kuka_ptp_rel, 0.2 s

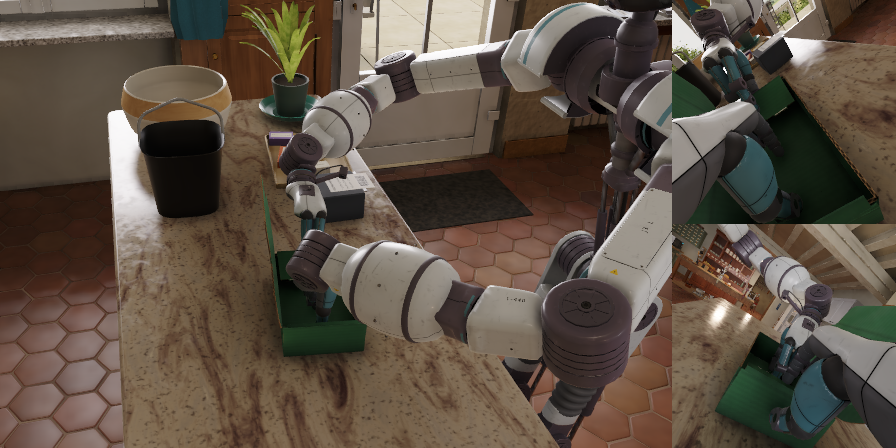R joints 58 57 -67 102 127 -37 -68, 608 -112 64, 11 48 -87, 20 84 50, 23, tips 21 30 153, 22 91 155, 9 55 86. L joints 78 36 -86 90 106 -59 -57, 635 22 23, 1 -1 -100, 18 98 -1, 39, tips 22 -17 153, 21 -98 155, 9 -55 93. Torso joints 568. Base. Camera 947 1042 938, -27 -79 -55, -95 30 3

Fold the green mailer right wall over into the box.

R: PTP_REL {A1 -2.06, A2 -0.41, A3 1.51, A4 -1.03, A5 1.71, A6 -0.21, A7 -3.04}
R: GRIP(5.8)
R: SET_thumb({thumb_x 0.1, thumb_y -1.6, thumb_z 0.4})
R: SET_middle({middle_x 0.0, middle_y 0.0, middle_z -1.5})
L: PTP_REL {A1 0.01, A2 -0.04, A3 0.00, A4 -0.06, A5 0.01, A6 -0.02, A7 -0.01}
L: GRIP(44.3)
